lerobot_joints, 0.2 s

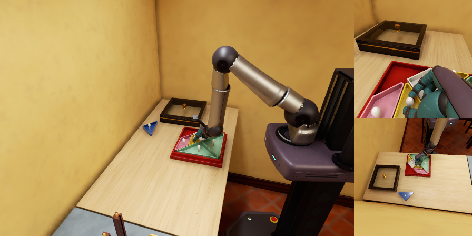R joints 15 59 -8 117 52 -40 49, 448 -274 64, 53 -17 -83, -31 -95 0, 8, tips 15 30 125, 16 62 126, 6 45 65, -10 42 58, -22 41 52. Torso joints 757. Base. Camera 479 767 834, 6 -85 -52, -100 -6 -2
{"j1.pos": 14.8, "j2.pos": 58.7, "j3.pos": -8.4, "j4.pos": 117.1, "j5.pos": 51.7, "j6.pos": -40.3, "j7.pos": 49.2, "grip.pos": 9, "thumb_x.pos": 14.9, "thumb_y.pos": 29.7, "thumb_z.pos": 124.6, "index_x.pos": 15.5, "index_y.pos": 61.6, "index_z.pos": 126.0, "middle_x.pos": 6.3, "middle_y.pos": 44.5, "middle_z.pos": 64.9, "ring_x.pos": -10.3, "ring_y.pos": 42.1, "ring_z.pos": 57.6, "little_x.pos": -21.7, "little_y.pos": 41.4, "little_z.pos": 52.1, "t1.pos": 756.5, "forward.pos": 0.0, "left.pos": 0.0, "turn_left.pos": 0.0}

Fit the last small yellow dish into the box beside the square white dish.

{"j1.pos": 14.8, "j2.pos": 58.7, "j3.pos": -8.4, "j4.pos": 117.1, "j5.pos": 51.7, "j6.pos": -40.3, "j7.pos": 49.2, "grip.pos": 18, "thumb_x.pos": 14.9, "thumb_y.pos": 24.7, "thumb_z.pos": 124.6, "index_x.pos": 14.5, "index_y.pos": 69.6, "index_z.pos": 125.9, "middle_x.pos": 6.3, "middle_y.pos": 43.5, "middle_z.pos": 69.9, "ring_x.pos": -10.3, "ring_y.pos": 39.1, "ring_z.pos": 61.6, "little_x.pos": -20.7, "little_y.pos": 38.4, "little_z.pos": 55.1, "t1.pos": 756.5, "forward.pos": -0.1, "left.pos": -0.2, "turn_left.pos": 0.0}
